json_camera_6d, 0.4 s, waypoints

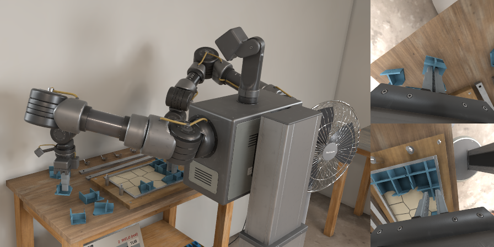R -52 176 1704, -7 94 34, 70 29 -66, 17. L -416 219 1529, -7 94 34, 2 -34 94, 3. Base. Camera 808, 8 -94 -33
{"right": {"position": [-0.052, 0.176, 1.704], "rotation": [0.714, -0.191, 0.673, 0.696, 0.294, -0.655], "gripper": 0.017}, "left": {"position": [-0.416, 0.219, 1.529], "rotation": [-0.997, -0.076, -0.008, 0.019, -0.338, 0.941], "gripper": 0.003}, "base": [0.000, 0.000, 0.000]}

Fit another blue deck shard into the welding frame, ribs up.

{"right": {"position": [0.028, 0.145, 1.778], "rotation": [0.687, -0.284, 0.669, 0.726, 0.284, -0.626], "gripper": 0.017}, "left": {"position": [-0.324, 0.168, 1.606], "rotation": [-0.683, -0.294, 0.669, 0.727, -0.178, 0.663], "gripper": 0.000}, "base": [0.001, 0.000, -0.001]}
